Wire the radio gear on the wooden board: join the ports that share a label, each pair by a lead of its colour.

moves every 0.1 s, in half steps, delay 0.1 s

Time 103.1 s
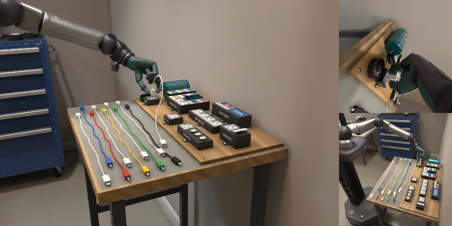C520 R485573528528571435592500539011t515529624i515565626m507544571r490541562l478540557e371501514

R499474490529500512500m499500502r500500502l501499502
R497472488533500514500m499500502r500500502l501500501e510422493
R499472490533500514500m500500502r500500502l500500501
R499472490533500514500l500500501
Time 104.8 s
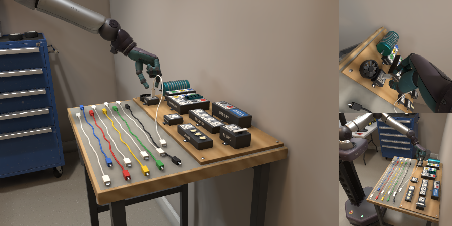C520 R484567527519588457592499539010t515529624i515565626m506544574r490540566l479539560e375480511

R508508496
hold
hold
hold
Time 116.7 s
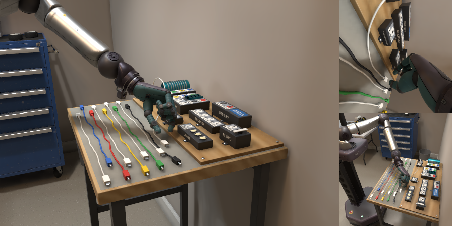C520 R496577450521568430596500529008t515530624i515563625m506544575r490540566l479539560e395491510

R481498489500464500500e527454484
R488498493500474500500e521466489
Re512482493
R496500498
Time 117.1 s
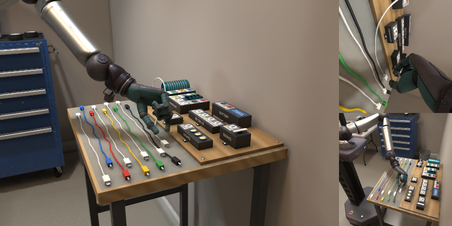C520 R494577449533568434589500545008t515530624i515563625m506544575r490540566l479539560e398485508

hold
hold
hold
R503512490502500500500
R507524484
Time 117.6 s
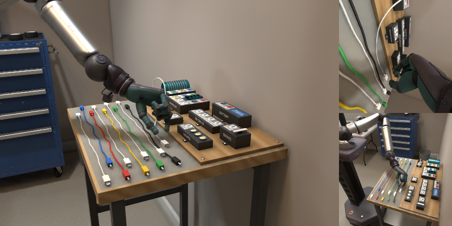C520 R494577449534568435589500546008t515530624i515563625m506544575r490540566l479539560e399484508

R509532483
R505530492
R504522498
R502514500
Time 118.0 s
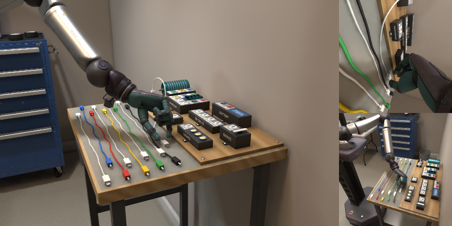C520 R495581447534568435589500546008t515530624i515563625m506544575r490540566l479539560e402488507

R502512498
R500512498
hold
R498506498
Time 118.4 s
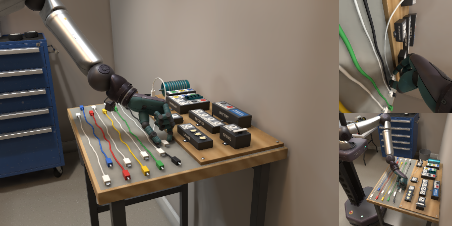C520 R496584447534568435589500546008t515530624i515563625m506544575r490540566l479539560e402490508

hold
hold
Rt501506500i500496500
hold
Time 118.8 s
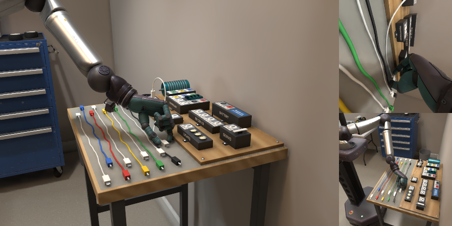C520 R496584447534568435589500546008t514530624i515563625m506544575r490540566l479539560e402491508

Rt501506500i501495500
Rt501506500i501494500
Rt501502499i501498499
Rt502510497i502490497m500500498r500500499l500500499
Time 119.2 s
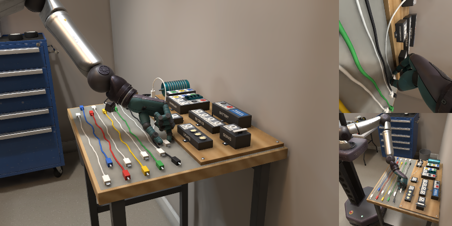C520 R496584447534568436589499547003t514535625i515561626m506544575r490540566l479539560e402491508

Rt502518493i503482493m500500497r500500497l501500497
Rt503522491i505476490m500500497
Rm500500497r500500497l501501497
Rm500500497r500500497l501500497
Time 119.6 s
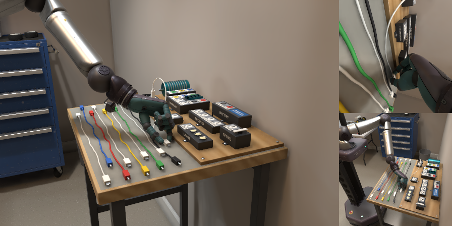C520 R496584447534568436588499547000t515538624i515561626m507544572r490540564l479539557e402491508

Rm500500497r500500497l500500498
Rm500500497r500500497l500500498
hold
Rm500500497r500501497l500501498
